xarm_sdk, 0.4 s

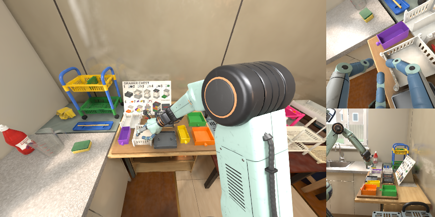R 487 180 143, 25 69 -68, 37 -72 -59, 29, tips 0 -25 147, 18 11 147, -18 11 147. Base. Camera 55 184 653, 76 -24 -61, -30 -95 0
arm.set_servo_cartesian([487.5, 180.4, 143.0, -139.1, -25.4, 6.6])
arm.set_gripper_position(172)
arm.move_thumb(0.0, -25.2, 146.6)
arm.move_index(18.1, 10.6, 146.9)
arm.move_middle(-18.1, 10.6, 146.9)
base.move(0.0, 0.0, 0.0)

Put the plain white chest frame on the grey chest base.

arm.set_servo_cartesian([501.6, 185.2, 120.6, -139.2, -21.1, 6.3])
arm.set_gripper_position(0)
arm.move_thumb(0.0, -9.3, 140.8)
arm.move_index(0.2, -0.2, 136.9)
arm.move_middle(-0.2, -0.2, 136.9)
